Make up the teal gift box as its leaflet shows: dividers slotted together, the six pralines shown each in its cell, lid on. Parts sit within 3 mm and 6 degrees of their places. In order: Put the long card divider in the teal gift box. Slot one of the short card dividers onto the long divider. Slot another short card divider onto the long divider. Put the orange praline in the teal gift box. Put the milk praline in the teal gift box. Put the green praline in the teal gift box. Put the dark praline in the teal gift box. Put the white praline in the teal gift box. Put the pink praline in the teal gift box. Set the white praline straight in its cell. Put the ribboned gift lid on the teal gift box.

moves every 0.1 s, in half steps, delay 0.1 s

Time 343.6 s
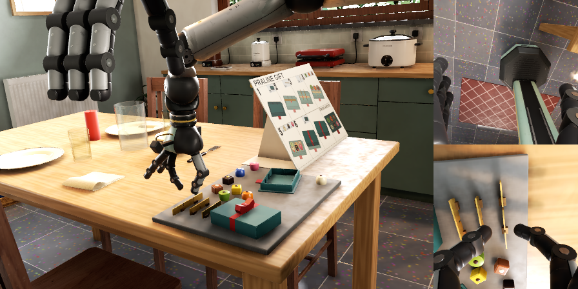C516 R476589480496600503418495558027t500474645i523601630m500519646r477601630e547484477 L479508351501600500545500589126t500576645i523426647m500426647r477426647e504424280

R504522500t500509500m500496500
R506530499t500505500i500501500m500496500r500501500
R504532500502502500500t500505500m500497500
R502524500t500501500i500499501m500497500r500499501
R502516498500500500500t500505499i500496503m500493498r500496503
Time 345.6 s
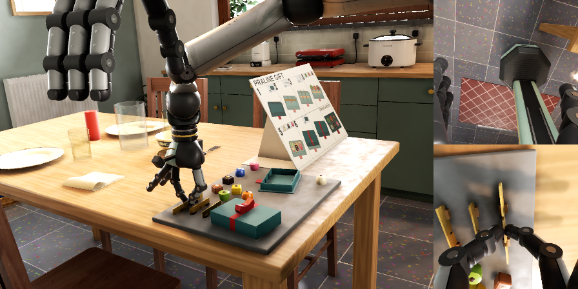C516 R476597480496600503419495558000t500489645i523598633m500505646r477598633e546490475 L479508351501600500545500589126t500576645i523426647m500426647r477426647e504424280

Ri500494505m500492496r500494505
R506496497i500493505r500493505
Ri500496503r500496503
hold
Ri500498501r500498501
Ri500499500r500499500
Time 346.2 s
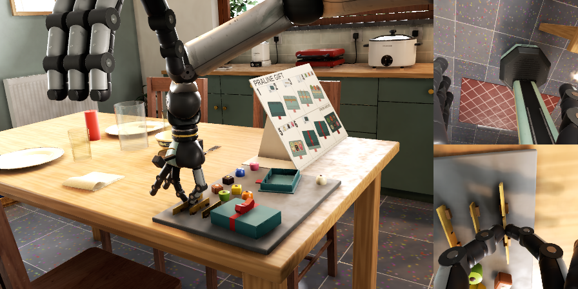C516 R477597480496600503419495558000t500490644i523591639m500506647r477591639e546489475 L479508351501600500545500589126t500576645i523426647m500426647r477426647e504424280

R504494498
R504488498i500498501r500498501
R504480498i500495503m500491496r500495503
R504472500i500494503r500494503
R513468505
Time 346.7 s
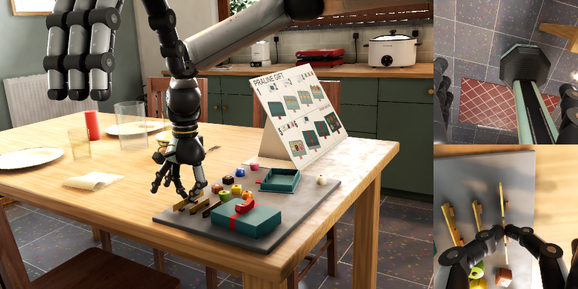C516 R477594480496600503419495558000t500490644i523586641m500505646r477586641e547487476 L479508351501600500545500589126t500576645i523426647m500426647r477426647e504424280

R532462515500496500500i500497501m500492497r500497501
R561464528500492500500e551464549
R595470545500488500500e581462568
R616478553500486500500e604470574
R624486556500484500500e609478565
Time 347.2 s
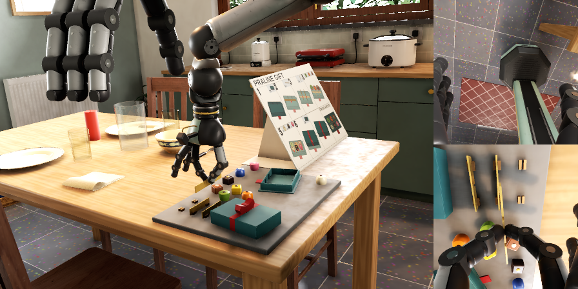C516 R496585489495600504414494551000t500490644i523582643m500505647r477582643e565478491 L479508351501600500545499589126t500576645i523426647m500426647r477426647e504425280

R622494556498484500500e608488553
R622502558498484500500e611498545
R620510554500484500500e614514537
R614514551500484498500e607520527
R593514541500486498500
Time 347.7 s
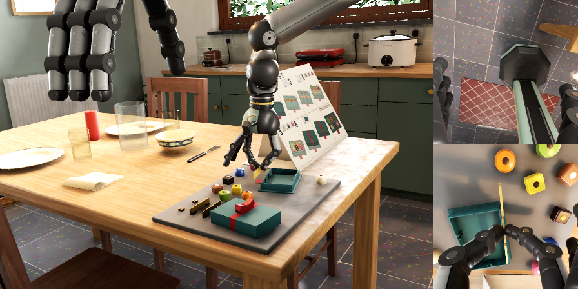C516 R528587504494600502407494537000t500490644i523582643m500505647r477582643e597479503 L479508352501600500545500589126t500576645i523426647m500426647r477426647e504425280

R559518526
R531518513
hold
hold
hold
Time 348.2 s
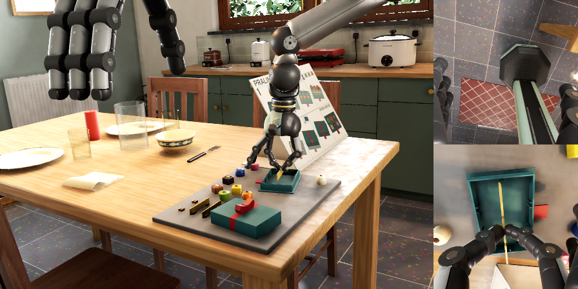C516 R536590508495600502406495535000t500490644i523582643m500505647r477582643e604481504 L479508352501600500545500589126t500576645i523426647m500426647r477426647e504425280

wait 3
R500498498
hold
R500498498
hold
hold
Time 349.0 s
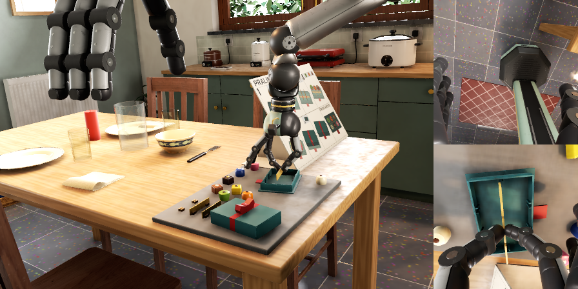C516 R536590508495600502406495535000t500490644i523582643m500505647r477582643e604481504 L479508352501600500545500589126t500576645i523426647m500426647r477426647e504425280

hold
R500502496506500503500
R497506494513498507500e512516503
R499506494513498507500
R502506498
R500504498e496510500
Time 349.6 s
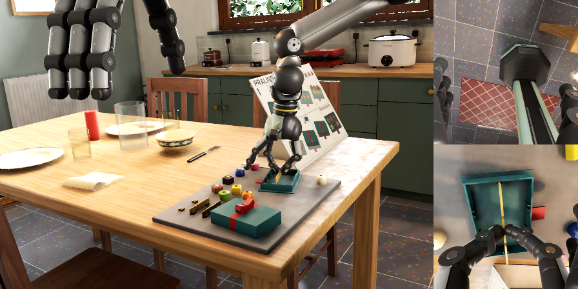C516 R536592507491599509406489533000t500490644i523582643m500505647r477582643e606483505 L479508352501600500545500589126t500576645i523426647m500426647r477426647e504424280

Re496510500
R500500496
R502502498498500500500
R502506500496500502500
R502506502494500503500
